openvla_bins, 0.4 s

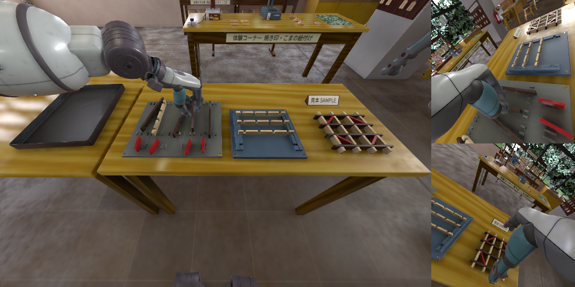R 465 -143 339, 0 61 79, 4 -79 61, 119, tips 21 -14 152, 30 130 154, 6 130 155. L -87 -119 524, 3 59 80, -74 55 -39, 4, tips 21 -41 153, 24 -76 155, 8 -55 93. Base. Head 3 52. Camera 420, 0 -61 -79

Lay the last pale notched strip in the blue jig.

128 128 128 128 128 128 255 128 128 128 128 128 128 128 128 128 78 121 137 128 161 177 8 128 128 128 128 128 128 128 128 128 128 128 128 128 128
